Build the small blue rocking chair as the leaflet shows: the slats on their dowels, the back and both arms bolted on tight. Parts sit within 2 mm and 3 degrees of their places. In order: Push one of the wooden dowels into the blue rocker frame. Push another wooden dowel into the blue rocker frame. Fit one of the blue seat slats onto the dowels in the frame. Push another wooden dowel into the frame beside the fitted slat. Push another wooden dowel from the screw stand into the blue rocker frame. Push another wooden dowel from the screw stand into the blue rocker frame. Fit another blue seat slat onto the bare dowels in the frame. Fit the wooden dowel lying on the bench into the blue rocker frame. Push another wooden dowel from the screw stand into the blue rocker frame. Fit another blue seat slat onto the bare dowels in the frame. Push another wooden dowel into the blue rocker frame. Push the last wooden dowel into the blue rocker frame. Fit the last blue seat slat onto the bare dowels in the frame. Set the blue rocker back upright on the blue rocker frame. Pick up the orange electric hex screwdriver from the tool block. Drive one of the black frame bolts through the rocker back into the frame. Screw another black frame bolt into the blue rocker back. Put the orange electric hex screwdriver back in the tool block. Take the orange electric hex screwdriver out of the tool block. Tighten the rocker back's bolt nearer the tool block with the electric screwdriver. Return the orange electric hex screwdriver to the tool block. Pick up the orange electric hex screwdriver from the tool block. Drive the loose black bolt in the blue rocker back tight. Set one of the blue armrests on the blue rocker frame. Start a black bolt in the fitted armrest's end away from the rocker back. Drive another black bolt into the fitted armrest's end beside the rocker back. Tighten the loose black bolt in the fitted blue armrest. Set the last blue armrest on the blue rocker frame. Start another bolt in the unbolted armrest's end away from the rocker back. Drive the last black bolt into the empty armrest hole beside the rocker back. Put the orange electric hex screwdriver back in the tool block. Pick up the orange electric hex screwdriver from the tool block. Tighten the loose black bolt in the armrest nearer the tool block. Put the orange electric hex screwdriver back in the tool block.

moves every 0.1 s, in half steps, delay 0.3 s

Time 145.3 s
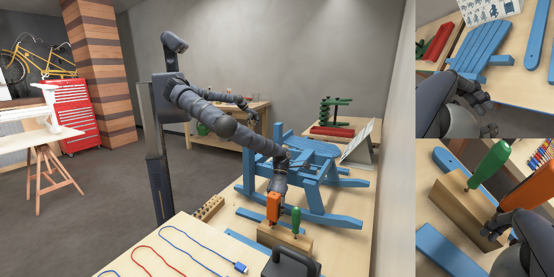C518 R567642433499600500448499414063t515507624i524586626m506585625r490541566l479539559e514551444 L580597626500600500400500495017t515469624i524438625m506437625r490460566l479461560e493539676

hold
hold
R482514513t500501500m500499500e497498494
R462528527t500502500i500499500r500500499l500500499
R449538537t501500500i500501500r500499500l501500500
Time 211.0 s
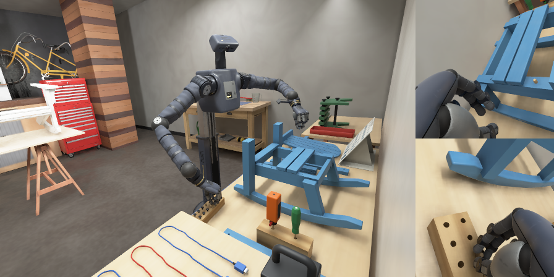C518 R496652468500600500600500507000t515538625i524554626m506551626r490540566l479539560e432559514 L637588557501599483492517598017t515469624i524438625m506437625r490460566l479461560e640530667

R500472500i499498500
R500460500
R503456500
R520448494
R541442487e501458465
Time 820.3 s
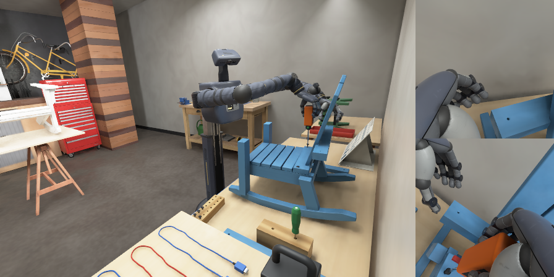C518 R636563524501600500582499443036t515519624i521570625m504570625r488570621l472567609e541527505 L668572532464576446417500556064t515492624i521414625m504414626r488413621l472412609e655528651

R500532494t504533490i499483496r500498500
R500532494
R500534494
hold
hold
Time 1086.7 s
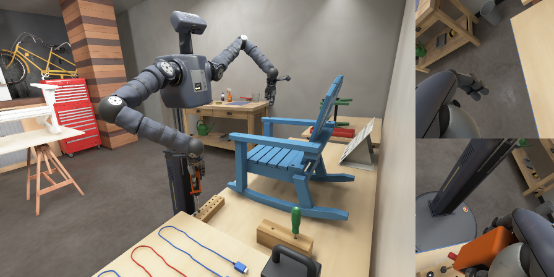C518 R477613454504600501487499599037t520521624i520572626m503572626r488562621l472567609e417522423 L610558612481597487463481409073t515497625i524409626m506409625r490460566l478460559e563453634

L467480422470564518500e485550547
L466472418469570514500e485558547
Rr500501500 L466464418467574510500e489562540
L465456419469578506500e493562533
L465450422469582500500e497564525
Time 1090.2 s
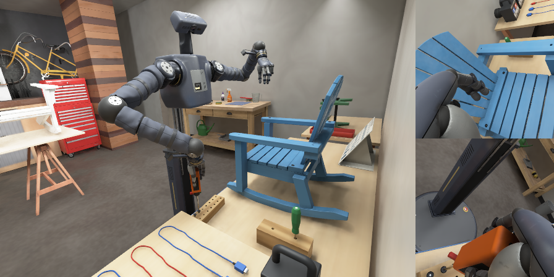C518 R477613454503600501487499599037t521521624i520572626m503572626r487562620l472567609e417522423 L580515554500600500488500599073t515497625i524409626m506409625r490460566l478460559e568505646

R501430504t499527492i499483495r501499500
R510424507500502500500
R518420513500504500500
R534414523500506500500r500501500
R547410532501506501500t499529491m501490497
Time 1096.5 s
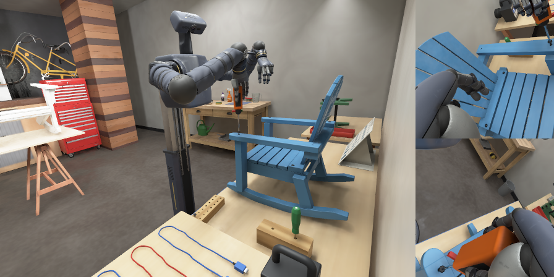C518 R533530495504600499514501599036t521521624i520572625m504572626r488562621l472567609e478510421 L579515554500600500488500599073t515497625i524409626m506409625r490460566l478460559e568505646

hold
Rr500501500
R500508497
R500500497
Rr501499500
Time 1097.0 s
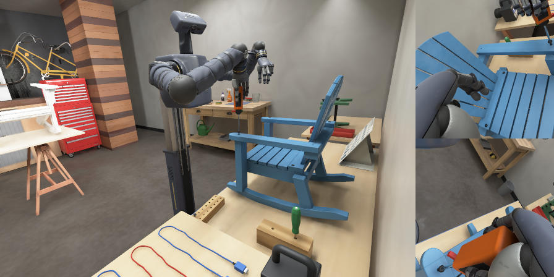C518 R534530495504600499514500599036t521521624i520572625m503572626r487562621l472567609e478510421 L579515554500600500488500599073t515497625i524409626m506409625r490460566l478460559e568505646

R500500500
Rt500530491i500481495
hold
Rt499529491r500501500
Rt499528492i500482495m501490497
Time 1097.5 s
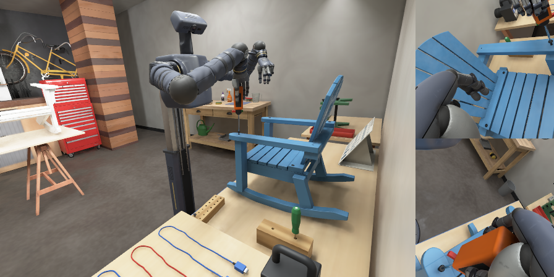C518 R534530494504600499514501599036t521521624i520572625m503572626r488562621l472567609e478510421 L580515554500600500488500599073t515497625i524409626m506409625r490460566l478460559e568505646

R499498499
R497494497r500499500
R497484497
R499474499e503480497
R500478500
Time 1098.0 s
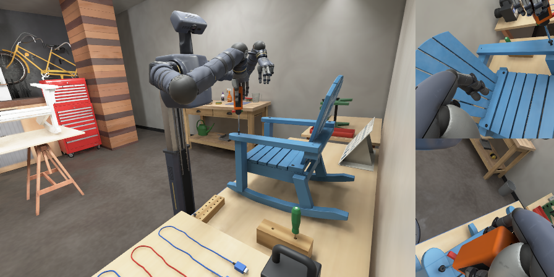C518 R534530494503600499514501599036t521521624i520572625m504572626r488562621l472567609e478510421 L580515554500600500488500599073t515497625i524409626m506409625r490460566l478460559e568505646

Rt499527492r500501500
hold
hold
hold
R487486493r500499500 L499512476500506500500
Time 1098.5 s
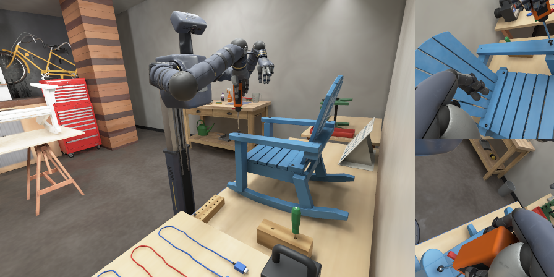C518 R534526494504600499514501599037t521521624i520572625m504572626r488562621l472567609e479508420 L580515554500600500488500599073t515497625i524409626m506409625r490460566l478460559e568506646

R475482483 L499528448500512500500
R455512463 L498540422500518500500
R436548448r500501500 L497548407500522500500
R425564439 L497550398501524499500
R422566442 L494550398500524497500
R425570448 L494552401499524499500
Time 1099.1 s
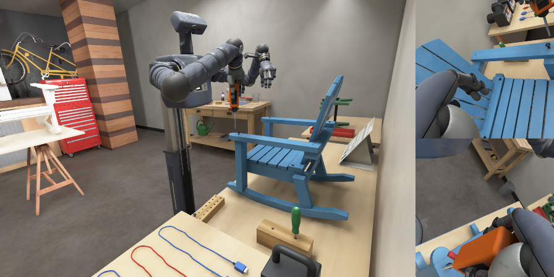C518 R525529488504600499514501599037t521521624i520572625m504572626r488562621l472567609e467510417 L580523540499600500500500600073t515497625i524409626m506409625r490460566l478460559e578518629

R429572452r500499499e374502499 L496552405499524499500
R432574452 L498552405499524499500
R436578451500500500500 L500552404500524500500
R439584453 L500552401500524500500
R441586455 L498552400497524500500
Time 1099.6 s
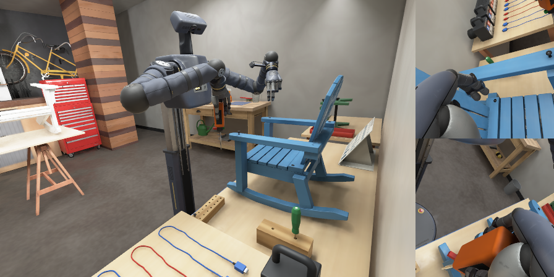C518 R506548473504600499514500599037t521521624i520572625m504572626r488562620l472567609e434513415 L579537513500600501522499597073t515497625i524409626m506409625r490460566l478460559e584529603

R445588459 L497552401497522500500
R448590462 L498552405499522499500
R448592462 L500552404499524499500
R448592462 L500552404497524500500
R449592460 L500550404497522500500
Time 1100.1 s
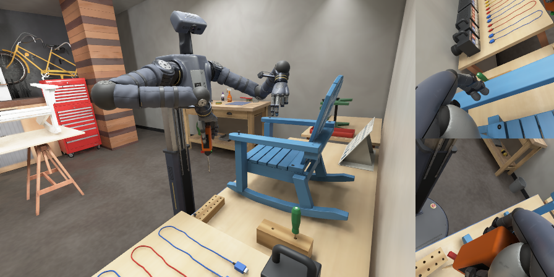C518 R490572461504600499514500599037t521521624i520572625m504572626r487562620l472567609e414509421 L578551486500600501543499590073t515497625i524409626m506409625r490460566l478460559e583534578

R449590460 L498548408499522499500
R450588465 L500538426499518499500
R455582469 L501528448500512500500
R472568480 L501514473499506501500
R489550494 L501504493497502500500
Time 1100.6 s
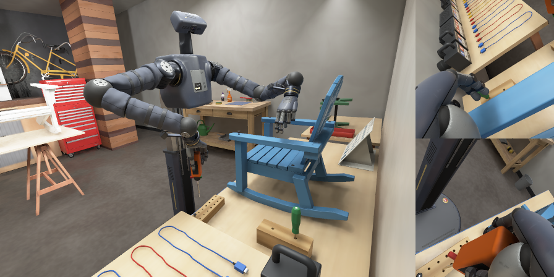C518 R477597451504600499514500599037t521521624i520572625m504572626r487561620l472567609e408509423 L578564462500600501561499579073t515497625i524409626m506409625r490460566l478460559e576532554

R499526501
hold
hold
hold
hold
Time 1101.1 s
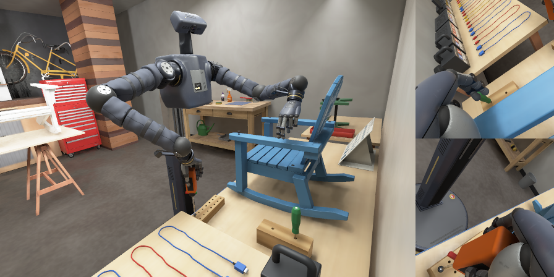C518 R473609448504600499514500599037t521521624i520572625m504572626r487561620l472567609e409513423 L578565459500600500563500578073t515497625i524409626m506409625r490460566l478460559e575531550

hold
R500504503
R500510503
R499508501
R499504499
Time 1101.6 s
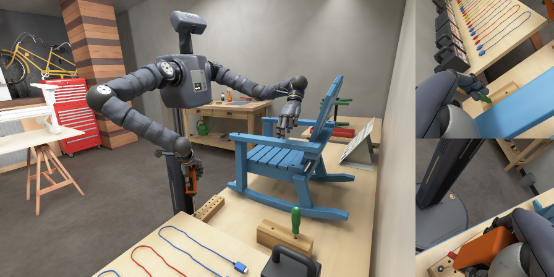C518 R473609448504600499514500599037t521521624i520572625m504572626r487561620l472567609e409513423 L578565459500600500563500578073t515497625i524409626m506409625r490460566l478460559e575531550

hold
hold
R500498503
hold
hold
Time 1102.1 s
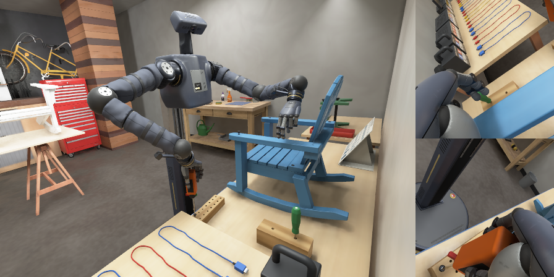C518 R473611448504600499514500599037t521521624i520572625m504572626r487561620l472567609e410514423 L578565459500600500563500578073t515497625i524409626m506409625r490460566l478460559e575531550

hold
R499498501
R499500501
R499502501
R501504501
R501506501
R499508501
R499506501
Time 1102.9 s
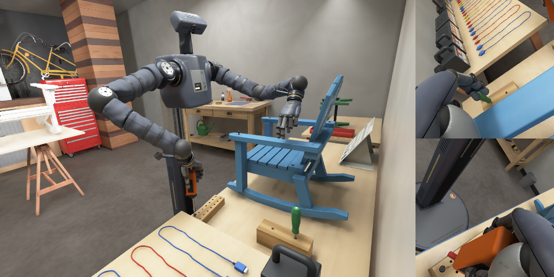C518 R472612448504600499514500599037t521521624i520572625m504572626r487561620l472567609e410515424 L578565459500600500563500578073t515497625i524409626m506409625r490460566l478460559e575531550

R500504500
R500504500t499528491m500490497
hold
L500500500
Rt499530491i500481495
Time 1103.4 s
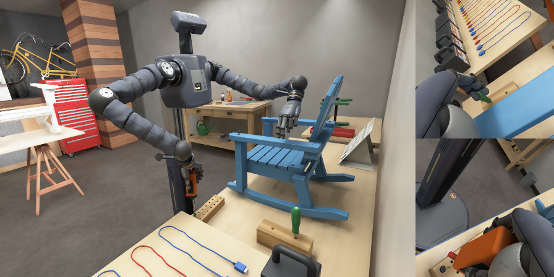C518 R473613449504600499514500599036t521521624i520572625m504572626r488561620l472567609e410515424 L578565459500600500563500578073t515497625i524409626m506409625r490460566l478460559e575531550

hold
hold
hold
hold
hold
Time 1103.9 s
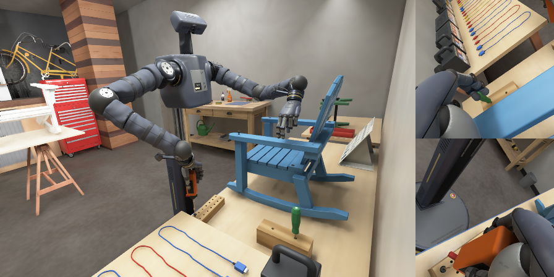C518 R473613449504600499514500599036t520521624i519572625m503572626r487561620l472567609e410515424 L578565459500600500563500578073t515497625i524409626m506409625r490460566l478460559e575531550

hold
hold
hold
hold
L510510490
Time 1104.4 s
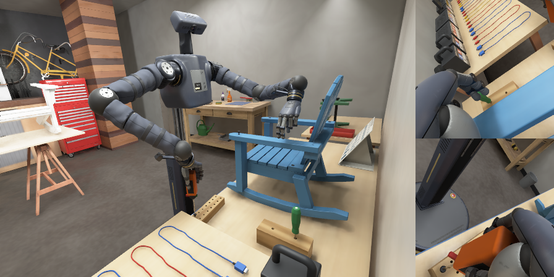C518 R473613449504600499514500599036t520521624i519572625m503572626r487561620l472567609e410515424 L578565459500600500563500578073t515497625i524409626m506409625r490460566l478460559e575531550

L517522483
L514530486
L507532493
L501534499
L501530501
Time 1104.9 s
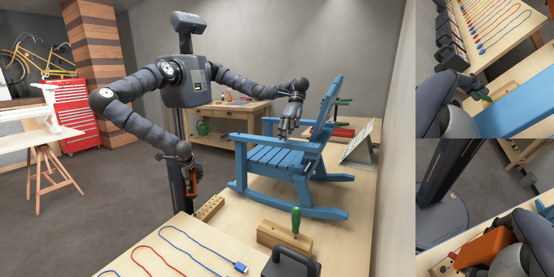C518 R473613449504600499514500599036t520521624i519572625m503572626r487561620l472567609e410515424 L580568457500600500563500578073t515497625i524409626m506409625r490460566l478460559e573530547

L503518503
L504506504
L506500506
L504500507
L506500508
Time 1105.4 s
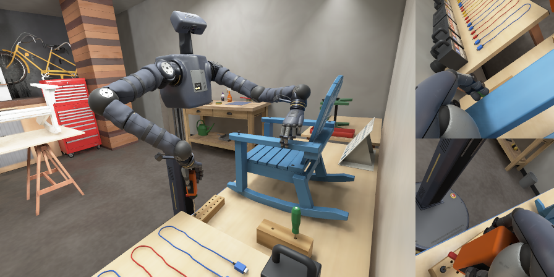C518 R473613449504600499514500599036t520521624i519572625m503572626r487561620l472567609e410515424 L581575457500600500563500578073t515497625i524409626m506409625r490460566l478460559e572532547

L507500507
Rt499529491r501500501 L504500504
Li499501500
L496496496
Rt499530491r500502501 L494490492
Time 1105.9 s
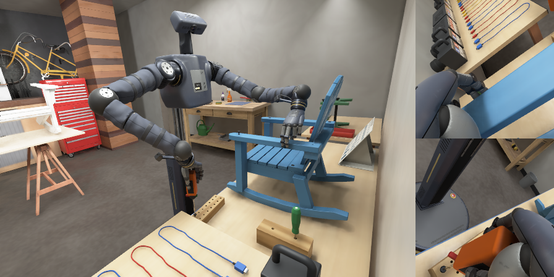C518 R472613449504600499514500599036t520521624i519572625m503572626r487561620l472567609e410515424 L582575459500600500563500578074t515497625i524409626m506409625r490460566l478460559e573533548

L494476492
L497466497
L500462500
L501468501
L500480500
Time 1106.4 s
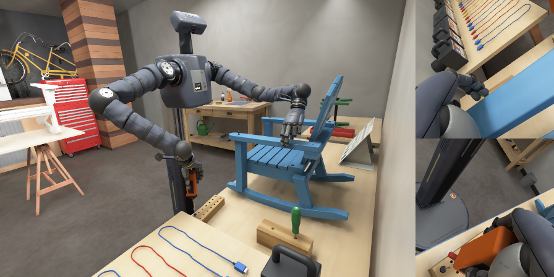C518 R473613449504600499514500599036t520521624i519572625m503573626r488562621l472567609e410515424 L581572457500600500563500578073t515497625i523409626m506409625r490460566l478460559e573531548

hold
hold
hold
hold
hold
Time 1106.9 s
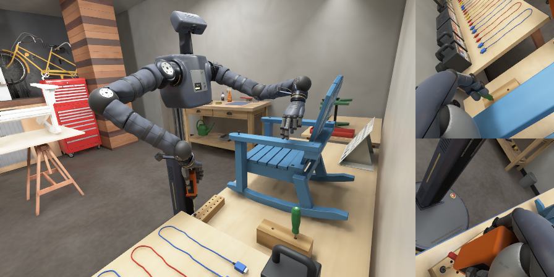C518 R473613449504600499514500599036t520521624i519572625m503573626r488563621l472567609e410515424 L581566458500600500563500578073t515497625i523409626m506409625r490460566l478460559e574530548

hold
hold
Rt501529491
hold
hold
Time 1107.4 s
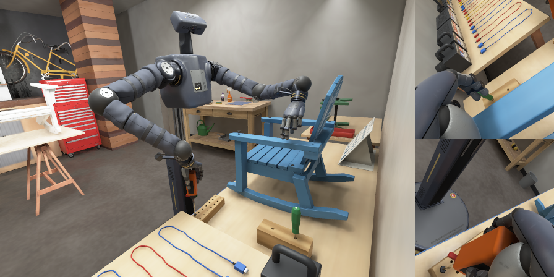C518 R473613449504600499514500599036t520521624i519572625m503573626r488563621l472567609e410515424 L581566458500600500563500578073t515497625i523409626m506409625r490460566l478460559e574530548

hold
hold
hold
hold
hold
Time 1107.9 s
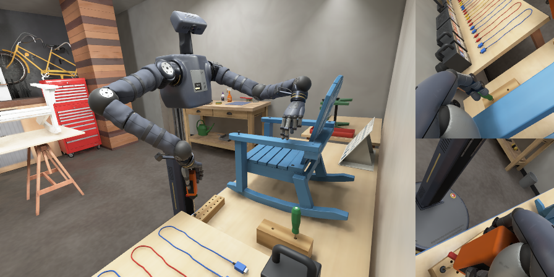C518 R473613449504600499514500599036t520521624i519572625m503573626r488563621l472567609e410515424 L581566458500600500563500578073t515497625i523409626m506409625r490460566l478460559e574530548

R499478499 L499496524500494500500
R499452499 L497490554500488500500
R501434501 L497484582500482500500
R504428504500502500500 L494480599500478500500e527526609
R514428503500508500500 L495480607500476500500
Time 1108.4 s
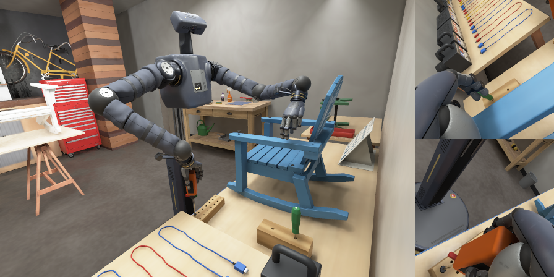C518 R472610448504600499514500599036t520521624i519572625m503573626r488563621l472567609e409512424 L581566461500600500561500579073t515497625i523409626m506409625r490460566l478460559e576533554

R525432500500516500500 L492480607501476501500
R542440497501526499500 L492480605501476501500
R555446496501534499500 L493480603501476501500
R561448496500538500500 L494480605499476501500
R562448497500538500500 L494480605499476501500
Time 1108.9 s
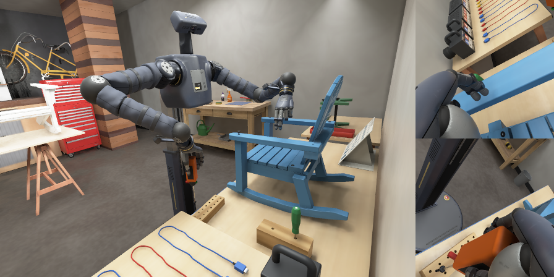C518 R476592449504600499522500598036t520521624i519572625m503573626r488563621l472567609e405504424 L580561487501600500543500590073t515497625i523409626m506409625r490460566l478460559e581538584

R562450500500538500500 L493480606501478501500
R562450500500538500500 L493480606501478501500
R562450497500538500500 L494480605501476501500
R561448496501538499500 L493480603501476501500
R561448496500538497500r500500499e523506491 L493480606501476501500
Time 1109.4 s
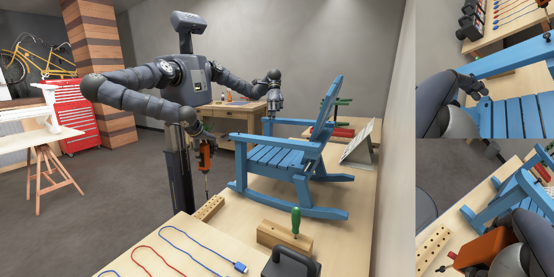C518 R492579448503600498554500584036t520521624i519572625m503573626r488563621l472567609e407504423 L578555515500600500522500597073t515497625i523409626m506409625r490460566l478460559e578535614

R559450497499538499500e525504489 L493482603500476500500
R549458499500532500500 L494484585500482500500
R540466500500526500500r500498500 L497488565501486501500
R533472499500522500500 L496490552501488501500
R537468497500522500500 L494492548500490500500
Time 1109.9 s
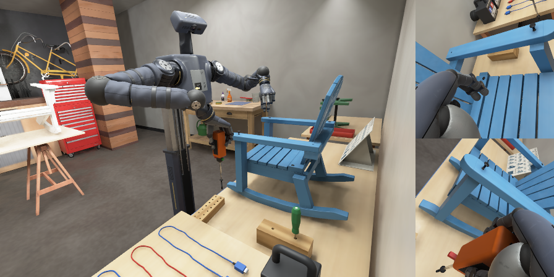C518 R509566446503600497579500561036t520521624i519572625m503573626r488562620l472567609e413506420 L576550542500600499500501600073t515497625i523409626m506409625r490460566l478460559e566514645

R547460496500530500500r500502500 L496490550501490499500
R557452497501536499500 L499490544500490500500
R562448497501538499500 L503494525500494500500
R564448498500538500500r500499500 L503500508500498500500
R566448498500538500500r501498499
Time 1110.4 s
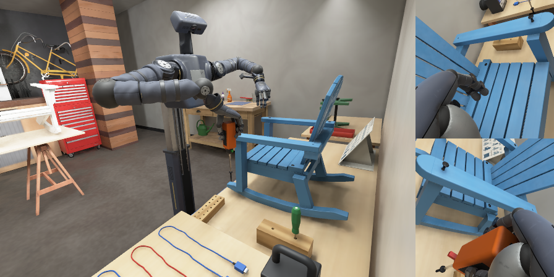C518 R519558446502600496591500541036t521521624i519572625m503572626r488562621l472567609e421510418 L575548556500600500490500600073t515497625i523409626m506409625r490460566l478460559e555475654

R565448497500538500500
R561448496500538500500m500491498r500499500
R559448497499538499500
R561448498499538499500
R561450498500538500500t499528492r500502501
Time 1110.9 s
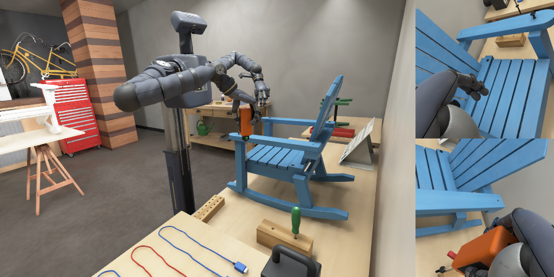C518 R536544445501600497600500507036t521521624i519572625m503572626r488561620l472567609e441513415 L576547557500600500488500599073t515497625i523409626m506409625r490460566l478460559e554473654

R561450498500538500500 L501500501
R562448497500538500500t499526492i500482495
R562448497500538500500t499526493
R561448498499538499500t499525493
R561450498499538499500i501483495
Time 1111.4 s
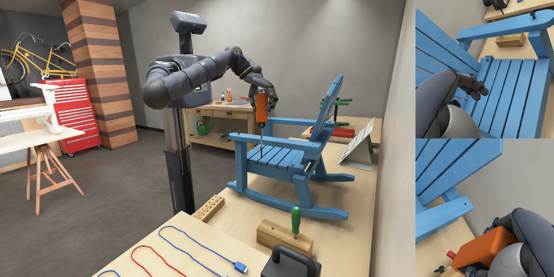C518 R553531444500600496596499472036t520521624i519572625m503572626r488562621l472567609e465510416 L576547557500600500488500599073t515497625i523409626m506409625r490460566l478460559e554473654

R562452497500538500500i501483496m501492498
R565456497500538500500e579456537
R566464498499538499500
R568472497499538499500
R571482497500538500500
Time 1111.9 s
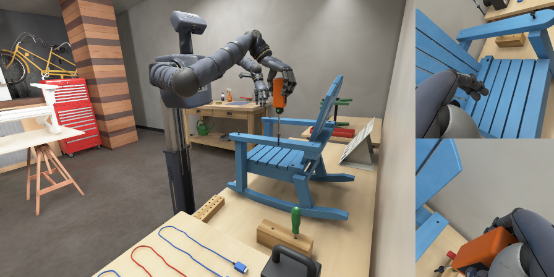C518 R569519443498600497580500440036t520521624i520572625m503572626r488562621l472567609e487501424 L576547557500600500488500599073t515497625i523409626m506409625r490460566l478460559e554473654

R575488496500538500500
R578494496499538499500
R578498496499536499500
R565506497499530499500
R538524499499518499500t501525493
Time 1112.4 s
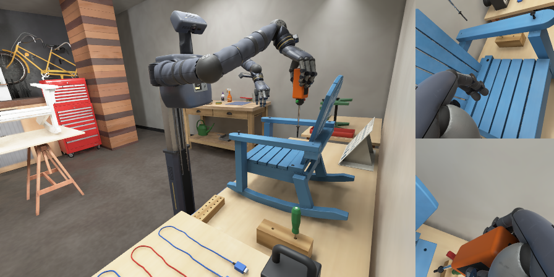C518 R588514441497600498555500416036t520521624i520572626m503572626r488562621l472567609e507493440 L576547557500600500488500599073t515497625i523409626m506409625r490460566l478460559e554473654

R516532499499508499500
hold
R497504497
hold
hold
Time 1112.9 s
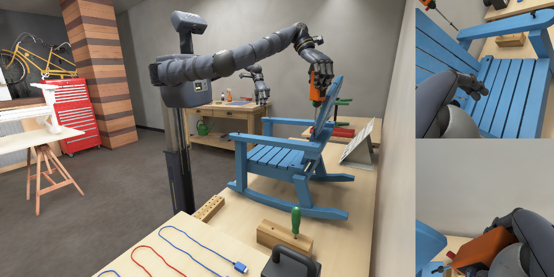C518 R601519441497600498537499407036t520521624i520572626m503572626r488562621l472567609e515492451 L576547558500600500488500599073t515497625i523409626m506409625r490460566l478460559e554473654

hold
hold
L499500501
hold
hold
